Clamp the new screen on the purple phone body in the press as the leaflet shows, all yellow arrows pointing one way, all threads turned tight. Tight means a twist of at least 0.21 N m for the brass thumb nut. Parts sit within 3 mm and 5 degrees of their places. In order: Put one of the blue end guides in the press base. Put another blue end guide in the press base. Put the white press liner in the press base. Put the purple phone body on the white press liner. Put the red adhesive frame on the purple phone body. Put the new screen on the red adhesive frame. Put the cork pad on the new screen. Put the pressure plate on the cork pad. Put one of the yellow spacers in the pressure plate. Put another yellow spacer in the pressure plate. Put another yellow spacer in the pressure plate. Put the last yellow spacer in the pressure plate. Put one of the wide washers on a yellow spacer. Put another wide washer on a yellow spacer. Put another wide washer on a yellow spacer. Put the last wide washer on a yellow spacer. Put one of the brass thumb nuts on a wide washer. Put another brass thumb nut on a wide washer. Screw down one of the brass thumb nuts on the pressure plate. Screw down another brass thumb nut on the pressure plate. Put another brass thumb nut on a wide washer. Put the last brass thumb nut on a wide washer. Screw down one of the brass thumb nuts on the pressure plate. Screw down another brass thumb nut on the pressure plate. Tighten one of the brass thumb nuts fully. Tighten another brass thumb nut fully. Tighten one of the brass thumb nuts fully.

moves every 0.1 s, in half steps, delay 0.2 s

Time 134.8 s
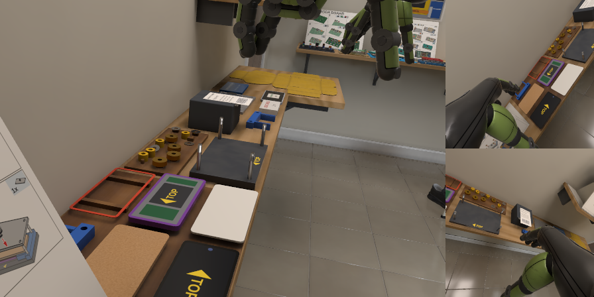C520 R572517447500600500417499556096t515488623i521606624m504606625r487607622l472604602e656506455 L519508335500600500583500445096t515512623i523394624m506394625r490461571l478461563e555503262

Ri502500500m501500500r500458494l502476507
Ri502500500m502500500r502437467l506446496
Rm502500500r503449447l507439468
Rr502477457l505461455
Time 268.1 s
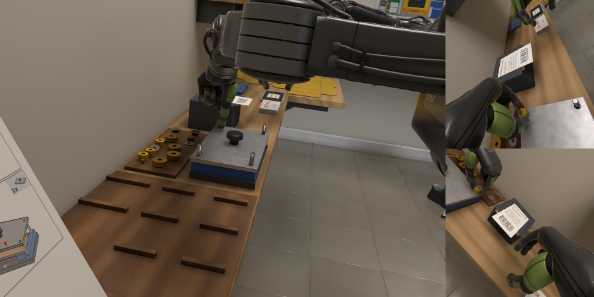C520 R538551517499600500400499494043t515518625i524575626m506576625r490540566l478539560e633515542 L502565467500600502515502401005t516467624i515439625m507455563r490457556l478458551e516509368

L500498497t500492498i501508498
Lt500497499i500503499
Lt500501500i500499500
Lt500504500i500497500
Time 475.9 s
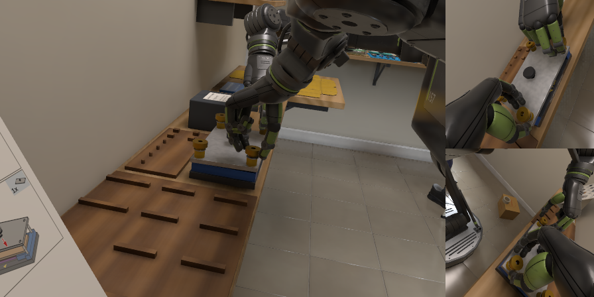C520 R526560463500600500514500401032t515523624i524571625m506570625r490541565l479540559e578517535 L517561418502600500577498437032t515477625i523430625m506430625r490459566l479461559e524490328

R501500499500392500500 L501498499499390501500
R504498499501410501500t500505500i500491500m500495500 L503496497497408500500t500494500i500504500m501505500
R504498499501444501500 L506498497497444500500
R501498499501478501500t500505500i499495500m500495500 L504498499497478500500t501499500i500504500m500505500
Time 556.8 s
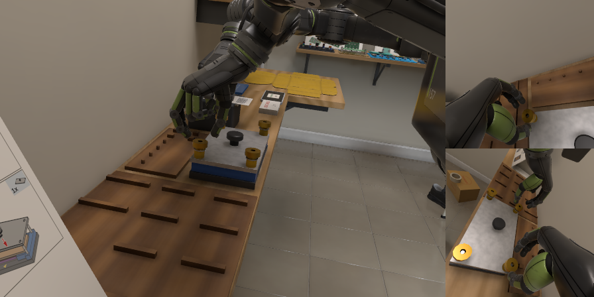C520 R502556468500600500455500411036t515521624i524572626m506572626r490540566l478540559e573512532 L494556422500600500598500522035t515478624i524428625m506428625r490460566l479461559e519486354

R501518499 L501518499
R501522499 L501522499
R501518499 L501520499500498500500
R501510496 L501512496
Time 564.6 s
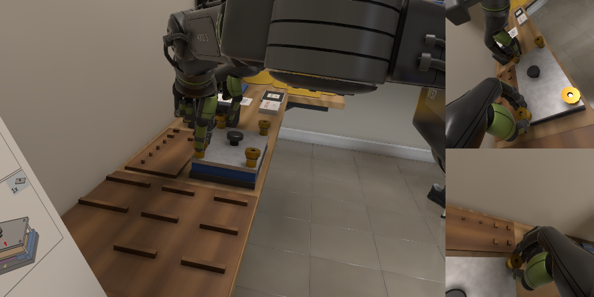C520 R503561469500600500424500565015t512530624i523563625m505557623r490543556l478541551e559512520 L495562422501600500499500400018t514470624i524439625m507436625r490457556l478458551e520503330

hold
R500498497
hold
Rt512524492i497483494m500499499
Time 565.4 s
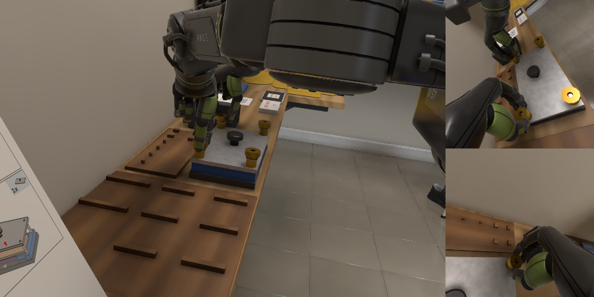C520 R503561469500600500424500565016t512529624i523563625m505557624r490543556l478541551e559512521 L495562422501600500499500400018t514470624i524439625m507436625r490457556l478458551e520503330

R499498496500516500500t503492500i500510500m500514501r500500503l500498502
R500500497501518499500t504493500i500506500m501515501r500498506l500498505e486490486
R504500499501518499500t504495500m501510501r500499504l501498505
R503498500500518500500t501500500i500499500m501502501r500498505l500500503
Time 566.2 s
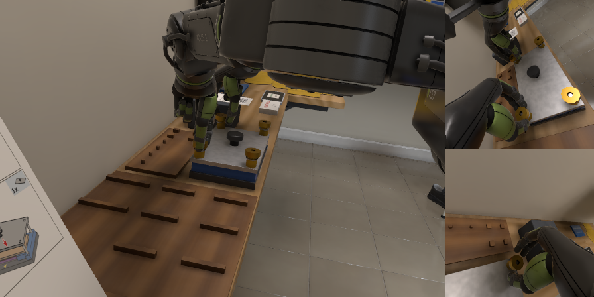C520 R503561469500600500441500580036t515521624i523572625m506572625r490540564l478539557e554511516 L494562422501600500499500400018t514470624i524439625m507436625r490457556l478458551e520503330

R499496499500456500500
R499498499500420500500e549490553
R503498500500398500500l500500501
R503498500500388500500
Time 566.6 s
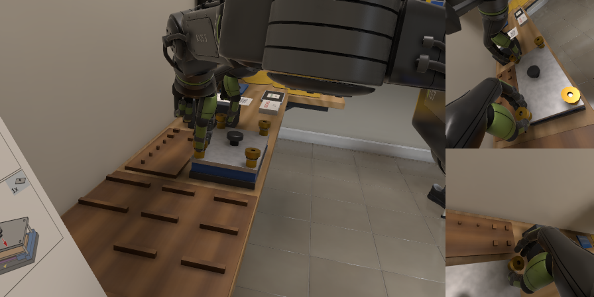C520 R502561468500600500425500566035t515521624i523572625m506572625r490540566l479539559e556511518 L494562422501600500499500400018t514470624i524439625m507436625r490457556l478458551e520503330

R501498499499392501500e573500557
R501498499497400500500
R501498499497406500500
R501500499497412503500 Lt504470488
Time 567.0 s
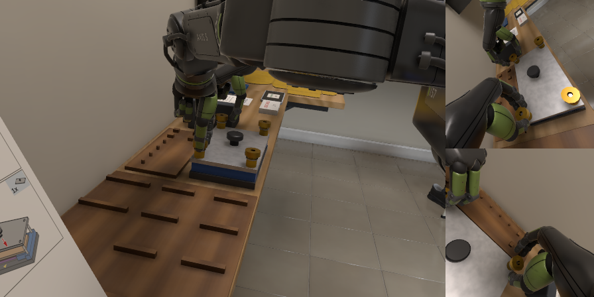C520 R502561468501600501400501493035t515521624i523572625m506572625r490540566l479539560e570510530 L494562422501600500499500400018t514470624i524439625m507436625r490457556l478458551e520503330

R501496499497422503500
R500496500499448501500
R500496497499474501500
hold
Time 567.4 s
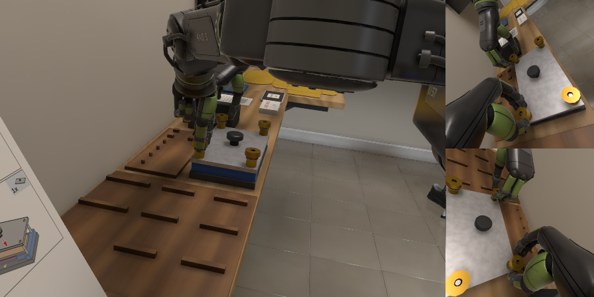C520 R502561468500600500422500438035t515521624i523572625m506572625r490540566l479539560e577511534 L494562422501600500499500400018t515470624i524439625m507436625r490457556l478458551e520502330

R501498499500498500500
hold
hold
hold
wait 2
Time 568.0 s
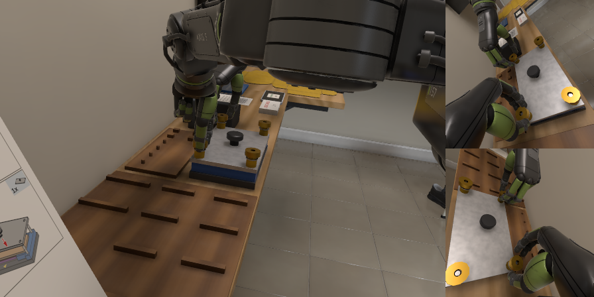C520 R502561468500600500426500432035t515521624i523572625m506572625r490540566l479539560e576511534 L494562422501600500499500400018t515470624i524439625m507436625r490457556l478458551e520502330

R503498497
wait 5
L500498500500506500500
L501498501501520501500
L501498501501528501500
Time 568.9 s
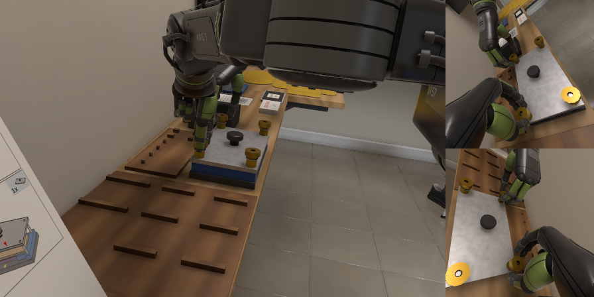C520 R503561468500600500426500432035t515521624i523572625m506572625r490540566l479539560e576511534 L494562422501600500499500400018t515470624i524439625m507436625r490457556l478458551e520502330

L501498501500532500500
L501498501500534500500
L503498500500534500500
L503498500500532500500
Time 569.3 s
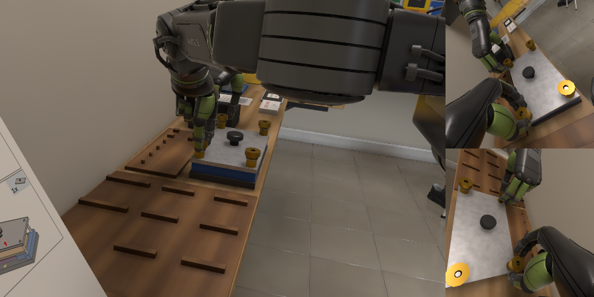C520 R502561468500600500426500432035t515521624i523572625m506572625r490540566l479539560e576511534 L494562422501600500481500402018t517471624i524438625m506437625r490457556l478458551e519506333

R501498499 L503498500500532500500
L503498500500534500500
L503498500500534500500
L503498500500532500500
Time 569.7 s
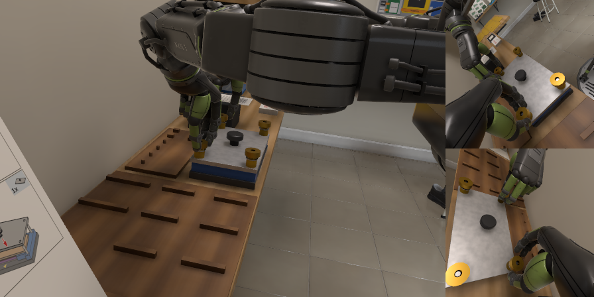C520 R502561468500600500426500432035t515521624i523572625m506572625r490540566l479539560e577511534 L494562422500600500458500409018t518471624i524438625m506438625r490457556l478458551e518509338

L503498500500532500500
L503498500500534500500t499469487m499512494e493500533
Re496496499 L504498499500534500500
L504498499500528500500
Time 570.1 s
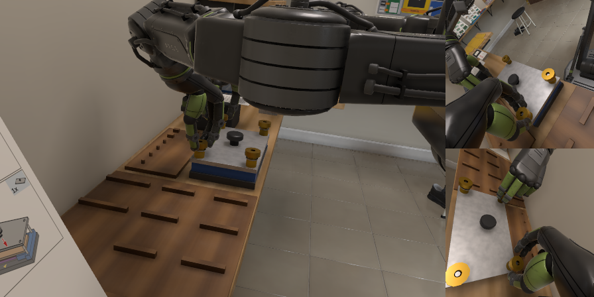C520 R502561468500600500426500432035t515521624i523572625m506572625r490540566l479539560e577511534 L494562422500600500437500422018t518471624i524438625m506438625r490457556l478458551e516511344

L503498500500518500500t497470487m500512495
L503498500500514500500
L504498501500512500500
L503498500500510500500
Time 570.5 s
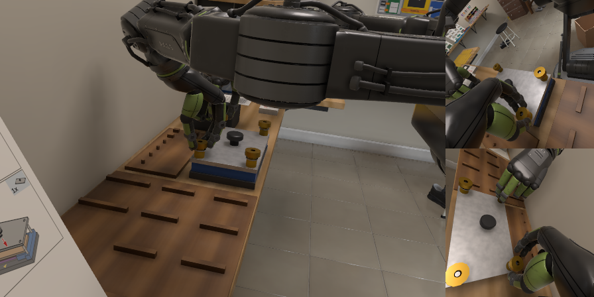C520 R502561468500600500426500432035t515521624i523572625m506572625r490540566l479539560e577511534 L494562422500600500423500436017t518471624i524438625m505438625r490457556l478458551e516511349

L503498500500510500500
L504498501500510500500
Lt496470488
hold
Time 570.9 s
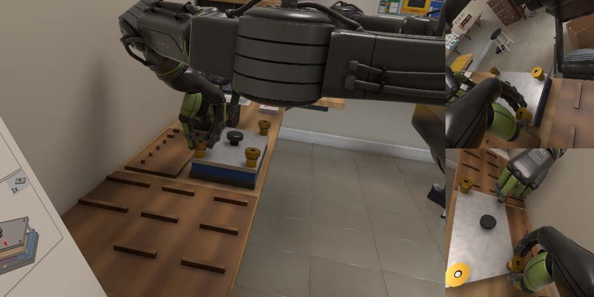C520 R502561468500600500426500432035t515521624i523572625m506572625r490540566l479539560e577511534 L494562422501600500418500442018t518471624i524438625m506438625r490457556l478458551e515511352

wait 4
L501498499
Lt495469488
L503498500
hold
L501498499
Lt494469487m500512495
hold
hold
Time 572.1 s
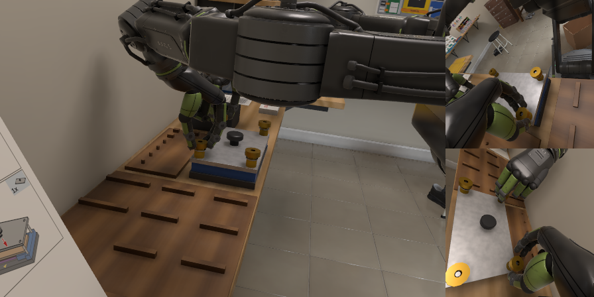C520 R502561468500600500426500432035t515521624i523572625m506572625r490540566l479539560e577511534 L494562422501600500417500444018t517471624i524438625m506438625r490457556l478458551e515511353

L503498500t496478492i498510496m500509496
L504498501t498494498i500503499m500503499
L504498501500504500500t500501500i500499500m500499500
L504498501500506500500t500503500i500497500m500496500
L503498500500506500500t499504500i500494500m500494500
L501498499500506500500t498506499i500491500m500491500r500502504l500500503
L501498499500506500500t497505499m501494500r500501504l501502505
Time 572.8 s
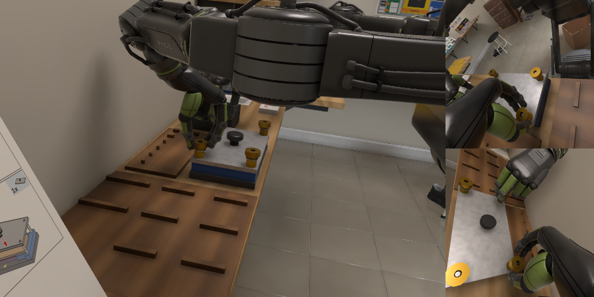C520 R502561468500600500426500432035t515521624i523572625m506572625r490540566l479539560e577511534 L494562422501600500416500445023t518474625i524437625m505436625r490457556l478458551e515511353

Lt498503500r500502507l500501503
R501498499 L503500497500504500500t499500500i500499500l501502505
Lr500501505
L501498499t500498500r500500502
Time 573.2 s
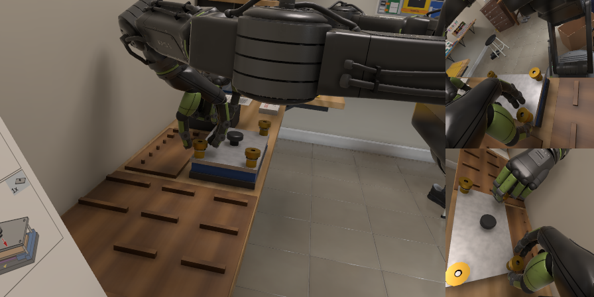C520 R502561468500600500426500432035t515521624i523572625m506572625r490540566l479539560e577511534 L494562422501600500414500449037t515480624i524428625m506428625r490459561l478460555e515511355

Lr500500502l500500502
hold
hold
L501498496501494501500
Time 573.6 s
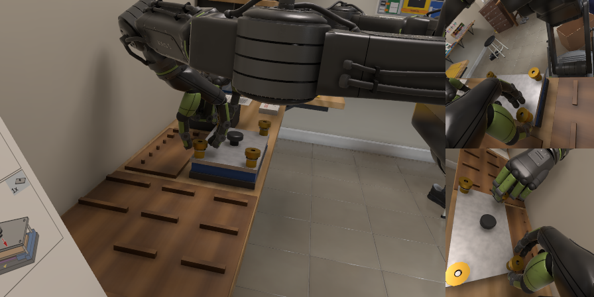C520 R502561468500600500426500432035t515521624i523572625m506572625r490540566l479539560e577511534 L494562422501600499413501450035t515478624i524428625m506428625r490460566l479461559e515511355

L500498497501484501500
L501498499500456500500
L501498499500424500500e507494426
L501498496500406500500
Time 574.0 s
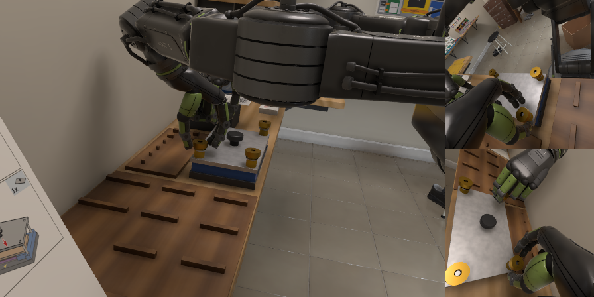C520 R502561468500600500426500432035t515521624i523572625m506572625r490540566l479539560e577511534 L494562422500600500419500442035t515478624i524428625m506428625r490460566l478461560e515512353

L501496496501400501500e520478413
L501496499501406501500e520462433
L501496501503414500500e519444454
L503498500503422500500
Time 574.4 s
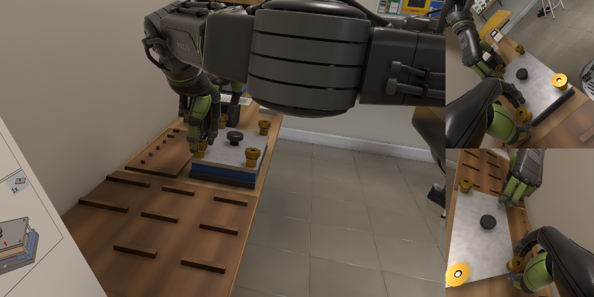C520 R502561468500600500426500432035t515521624i523572625m506572625r490540566l479539560e577511534 L494562422500600499474499403035t515478624i524428625m506428625r490460566l478461560e518509336

L501496499503430500500
L501496499500436500500
L503498500499436499500e504464507
L504500499500432500500e496504507
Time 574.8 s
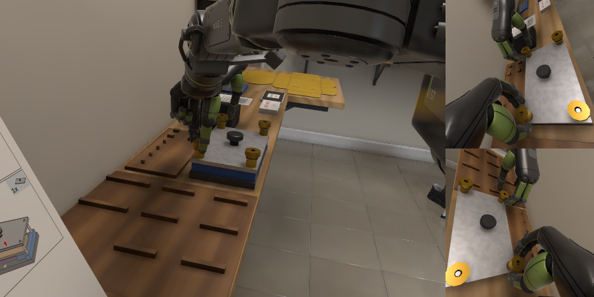C520 R502561468500600500426500432035t515521624i523572625m506572625r490540566l479539560e577511534 L494562422500600500530500405035t515478624i524428625m506428625r490460566l478461560e522497329

L501498499500430500500e489540506
L499498499501424501500e485544519
L499498499500416500500
L500496500500424500500
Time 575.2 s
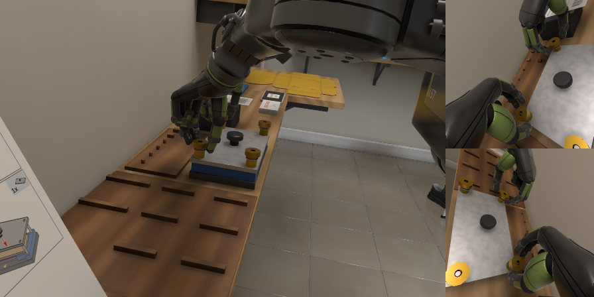C520 R502561468500600500426500432035t515521624i523572625m506572625r490540566l479539560e576511534 L494562422501600500572499431035t515478624i524428625m506428625r490460566l478461560e521496330

L503496500500452500500
L501498499499478501500
L500498497499492501500
L500498497500498500500
